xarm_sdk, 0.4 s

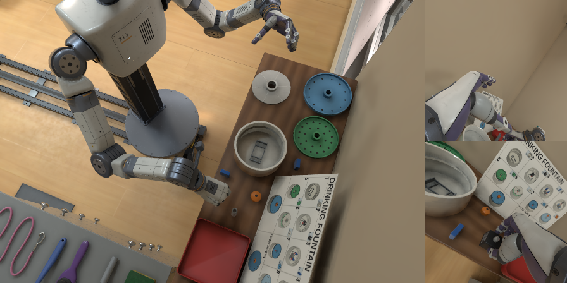R 644 -169 90, 0 0 -100, 92 38 0, 17, tips 15 24 124, 16 70 125, 7 43 67, -10 40 59, -21 40 54. L 485 254 354, 29 -96 5, -86 -28 -42, 96, tips 15 12 123, 21 -106 124, 4 -106 125, -13 -107 122, -28 -104 102. Base. Camera 800 -304 1177, -26 22 -94, 73 69 -4
right.set_servo_cartesian([643.7, -169.4, 90.5, 179.9, 0.0, 112.6])
right.set_gripper_position(151)
right.move_thumb(15.2, 24.3, 124.2)
right.move_index(15.6, 69.5, 125.3)
right.move_middle(6.6, 43.3, 66.5)
right.move_ring(-9.7, 40.1, 59.0)
right.move_little(-21.3, 40.1, 53.5)
left.set_servo_cartesian([485.2, 254.3, 354.1, -83.5, -64.8, -169.2])
left.set_gripper_position(850)
left.move_thumb(15.0, 12.0, 123.1)
left.move_index(21.1, -105.6, 124.2)
left.move_middle(4.0, -106.2, 125.3)
left.move_ring(-12.6, -106.9, 121.5)
left.move_little(-28.1, -104.4, 102.2)
base.move(0.0, 0.0, 0.0)

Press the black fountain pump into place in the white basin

right.set_servo_cartesian([643.2, -167.3, 102.1, 180.1, 0.0, 112.6])
right.set_gripper_position(19)
right.move_thumb(17.2, 44.3, 119.2)
right.move_index(17.9, 50.3, 120.1)
right.move_middle(6.6, 44.3, 63.0)
right.move_ring(-9.7, 41.4, 56.8)
right.move_little(-21.5, 41.7, 50.6)
left.set_servo_cartesian([485.1, 254.7, 354.0, -83.5, -64.8, -169.2])
base.move(-0.1, -0.1, 0.0)
